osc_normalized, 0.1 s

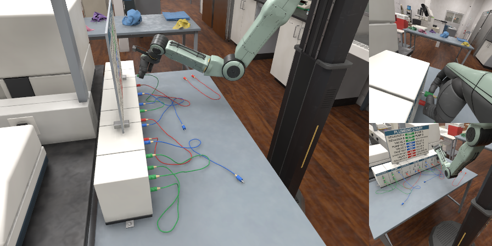R 675 -281 109, 37 -2 -93, -5 -100 1, 0, tips 23 42 128, 25 66 131, 8 54 76, -13 52 68. Base. Camera 668 951 680, -15 -80 -58, -98 18 0

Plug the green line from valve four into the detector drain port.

[0.014, 0.001, 0.000, 0.000, 0.000, 0.000, 1.00, 0.003, 0.014, -0.010, 0.003, -0.015, -0.012, 0.000, 0.000, 0.000, 0.000, 0.000, 0.000, 0.000, 0.000, 0.000]
